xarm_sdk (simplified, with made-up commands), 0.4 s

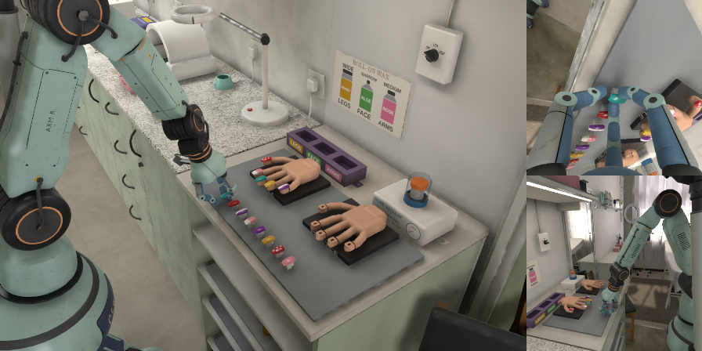R 346 208 917, 31 12 -94, 87 35 33, 19, tips 0 -21 147, 14 7 148, -14 7 148. Base. Camera 287 -707 1619, 15 80 -58, 98 -18 -1
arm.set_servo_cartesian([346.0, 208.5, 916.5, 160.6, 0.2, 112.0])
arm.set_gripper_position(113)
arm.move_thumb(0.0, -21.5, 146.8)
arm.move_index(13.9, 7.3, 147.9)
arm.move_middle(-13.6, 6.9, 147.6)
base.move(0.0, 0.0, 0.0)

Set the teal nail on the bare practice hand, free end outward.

arm.set_servo_cartesian([347.0, 208.8, 924.7, 160.7, 0.3, 112.0])
arm.set_gripper_position(23)
arm.move_thumb(0.0, -22.0, 146.5)
arm.move_index(3.2, 5.0, 143.3)
arm.move_middle(-2.9, 4.0, 142.7)
base.move(-0.1, 0.0, 0.0)
